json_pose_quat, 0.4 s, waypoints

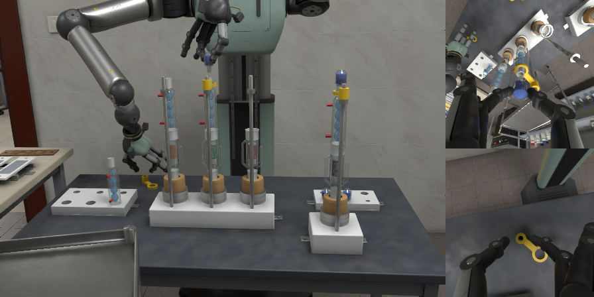R 274 -325 53, -42 4 -91, 11 99 0, 34, tips 0 -27 145, 23 102 129, 0 25 147, -23 102 129. L 524 -60 456, 18 -19 -97, 72 69 0, 20, tips 0 20 144, 23 -83 143, 0 -17 146, -23 -78 145. Base. Camera 1784 99 611, -95 -10 -31, -9 100 -3
{"right": {"position": [0.274, -0.325, 0.053], "rotation": [0.215, -0.053, -0.975, -0.010], "gripper": 0.034, "thumb": [0.000, -0.027, 0.145], "index": [0.023, 0.102, 0.129], "middle": [0.000, 0.025, 0.147], "ring": [-0.023, 0.102, 0.129]}, "left": {"position": [0.524, -0.060, 0.456], "rotation": [0.120, 0.388, 0.912, -0.051], "gripper": 0.020, "thumb": [0.000, 0.020, 0.144], "index": [0.023, -0.083, 0.143], "middle": [0.000, -0.017, 0.146], "ring": [-0.023, -0.078, 0.145]}, "base": [0.000, 0.000, 0.000]}

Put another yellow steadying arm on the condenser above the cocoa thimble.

{"right": {"position": [0.273, -0.324, 0.053], "rotation": [0.213, -0.049, -0.976, -0.010], "thumb": [0.000, -0.026, 0.144], "index": [0.023, 0.103, 0.129], "middle": [0.000, 0.024, 0.147], "ring": [-0.023, 0.101, 0.130]}, "left": {"position": [0.523, -0.058, 0.456], "rotation": [0.120, 0.388, 0.912, -0.052], "gripper": 0.005, "thumb": [0.000, 0.012, 0.141], "index": [0.023, -0.088, 0.140], "middle": [0.000, -0.004, 0.141]}}
